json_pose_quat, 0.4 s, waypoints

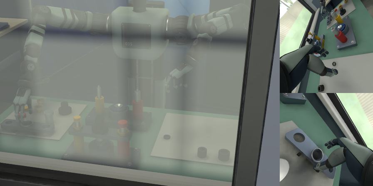R 613 -355 66, -1 0 -100, 100 -1 -1, 69, tips 13 -2 105, 20 80 105, 5 81 105, -8 34 55. L 451 247 172, 0 0 -100, -59 81 0, 56, tips 12 -5 105, 20 -73 105, 5 -73 105, -9 -34 55. Base. Camera 1944 450 844, -88 -21 -42, -23 97 -1
{"right": {"position": [0.613, -0.355, 0.066], "rotation": [0.004, -0.709, -0.705, 0.002], "gripper": 0.069, "thumb": [0.013, -0.002, 0.105], "index": [0.020, 0.080, 0.105], "middle": [0.005, 0.081, 0.105], "ring": [-0.008, 0.034, 0.055]}, "left": {"position": [0.451, 0.247, 0.172], "rotation": [0.002, -0.308, 0.951, 0.000], "gripper": 0.056, "thumb": [0.012, -0.005, 0.105], "index": [0.020, -0.073, 0.105], "middle": [0.005, -0.073, 0.105], "ring": [-0.009, -0.034, 0.055]}, "base": [0.000, 0.000, 0.000]}

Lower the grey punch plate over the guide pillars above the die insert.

{"right": {"position": [0.616, -0.356, 0.026], "rotation": [-0.002, -0.709, -0.705, -0.002], "middle": [0.005, 0.080, 0.105]}, "left": {"position": [0.452, 0.247, 0.173], "thumb": [0.012, -0.004, 0.105], "middle": [0.005, -0.074, 0.105], "ring": [-0.009, -0.033, 0.055]}}
